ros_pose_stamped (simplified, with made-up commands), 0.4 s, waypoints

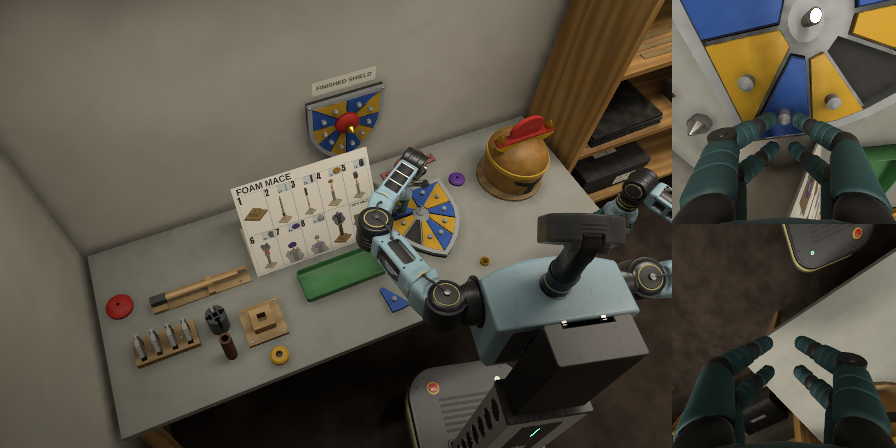R 334 -362 134, 0 0 -100, 34 94 0, 22, tips 19 -19 131, 19 19 131, -19 19 131, -19 -19 131. L 569 234 52, -1 23 -97, -100 -6 0, 11, tips 19 14 131, 19 -14 131, -19 -13 131, -19 13 131. Base. Camera -445 557 1515, 55 -8 -83, -15 -99 0
right_pose: {position: {x: 0.3336, y: -0.3622, z: 0.1343}, orientation: {x: -0.174, y: -0.985, z: 0.001, w: 0.001}}
right_gripper: {position: 0.0217}
right_thumb: {thumb_x: 0.0186, thumb_y: -0.0190, thumb_z: 0.1309}
right_index: {index_x: 0.0186, index_y: 0.0189, index_z: 0.1309}
right_middle: {middle_x: -0.0186, middle_y: 0.0186, middle_z: 0.1311}
right_ring: {ring_x: -0.0186, ring_y: -0.0187, ring_z: 0.1312}
left_pose: {position: {x: 0.5688, y: 0.2339, z: 0.0524}, orientation: {x: -0.724, y: 0.680, z: 0.084, w: 0.079}}
left_gripper: {position: 0.0113}
left_thumb: {thumb_x: 0.0186, thumb_y: 0.0139, thumb_z: 0.1305}
left_index: {index_x: 0.0186, index_y: -0.0137, index_z: 0.1307}
left_middle: {middle_x: -0.0186, middle_y: -0.0127, middle_z: 0.1305}
left_ring: {ring_x: -0.0186, ring_y: 0.0128, ring_z: 0.1305}
base: {forward: 0.0000, left: 0.0000, turn_left: 0.000}

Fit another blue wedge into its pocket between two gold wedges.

right_pose: {position: {x: 0.3337, y: -0.3623, z: 0.1342}, orientation: {x: -0.174, y: -0.985, z: 0.001, w: 0.002}}
right_gripper: {position: 0.0218}
right_index: {index_x: 0.0186, index_y: 0.0186, index_z: 0.1308}
right_middle: {middle_x: -0.0186, middle_y: 0.0184, middle_z: 0.1306}
right_ring: {ring_x: -0.0186, ring_y: -0.0182, ring_z: 0.1308}
left_pose: {position: {x: 0.5684, y: 0.2344, z: 0.0418}, orientation: {x: -0.724, y: 0.680, z: 0.083, w: 0.080}}
left_gripper: {position: 0.0076}
left_thumb: {thumb_x: 0.0186, thumb_y: 0.0126, thumb_z: 0.1301}
left_index: {index_x: 0.0186, index_y: -0.0119, index_z: 0.1303}
left_middle: {middle_x: -0.0186, middle_y: -0.0130, middle_z: 0.1297}
left_ring: {ring_x: -0.0186, ring_y: 0.0136, ring_z: 0.1306}
